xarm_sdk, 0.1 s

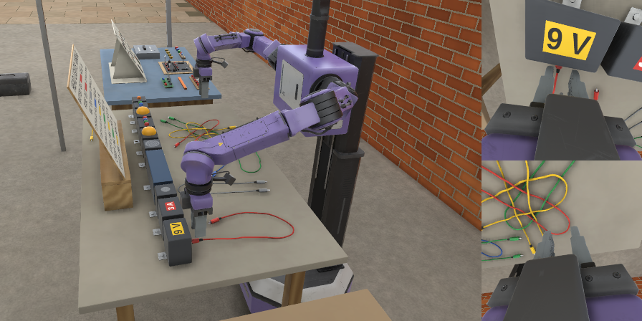R 382 -338 946, 0 0 -100, 3 -100 0, 30. L 567 488 871, 0 0 -100, 5 -100 0, 27. Base. Camera 744 1380 1569, -27 -84 -47, -96 28 5
right.set_servo_cartesian([382.2, -338.4, 945.9, -179.9, -0.2, 1.8])
right.set_gripper_position(271)
left.set_servo_cartesian([567.2, 488.1, 871.1, -179.9, -0.2, 3.1])
left.set_gripper_position(243)
base.move(0.0, 0.0, 0.0)

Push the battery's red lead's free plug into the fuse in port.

right.set_servo_cartesian([381.8, -339.1, 945.7, -179.9, -0.3, 1.8])
left.set_servo_cartesian([535.2, 443.4, 885.9, -179.9, -0.2, 14.6])
left.set_gripper_position(270)
